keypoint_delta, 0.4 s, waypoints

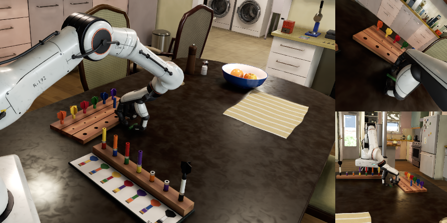R -75 656 1135, 0 100 0, -84 0 54, 13, tips 25 42 155, 25 91 156, 9 61 105, -14 57 94, -30 56 85. Camera 659, 5 45 89, 99 -11 0

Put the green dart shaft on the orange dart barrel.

R500503500497500502504500498t500500499i500500500m500500500r500500501l501500501
